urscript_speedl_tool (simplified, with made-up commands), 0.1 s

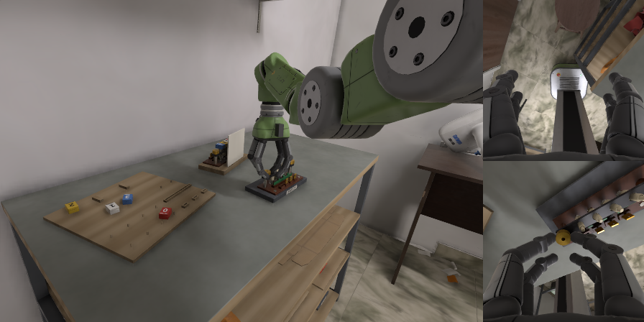R 91 280 630, 4 99 -11, 94 0 34, 19, tips 18 -18 146, 18 17 146, -18 17 147, -18 -17 147. L -255 166 66, 0 100 0, 16 0 99, 126, tips 18 74 147, 18 -74 147, -18 -74 147, -18 74 147. Base. Camera 357, 2 37 93, 100 -6 0

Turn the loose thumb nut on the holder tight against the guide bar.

right: speedl(in_tool([0.001, -0.003, 0.003, 0.04, 0.00, 0.32]), a=5)
right: rq_move(228)
right: set_thumb([0.000, 0.031, -0.024])
right: set_index([0.000, -0.060, -0.033])
right: set_middle([0.000, -0.068, -0.035])
right: set_ring([0.000, 0.068, -0.035])
left: speedl(in_tool([0.000, 0.000, 0.000, 0.00, 0.00, 0.00]), a=5)
left: rq_move(0)
left: set_thumb([0.000, 0.000, 0.000])
left: set_index([0.000, 0.000, 0.000])
left: set_middle([0.000, 0.000, 0.000])
left: set_ring([0.000, 0.000, 0.000])
set_base([0.000, 0.000, 0.00])
